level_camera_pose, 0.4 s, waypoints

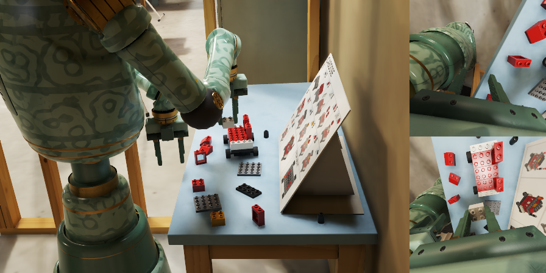R 20 566 1314, 0 100 -1, 100 1 10, 31. L -144 652 1264, 0 100 0, 100 0 8, 50. Base. Camera 1440, -3 42 91, 100 8 0
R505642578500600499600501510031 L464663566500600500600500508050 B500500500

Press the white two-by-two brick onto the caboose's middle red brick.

R511643596500600500600500504000
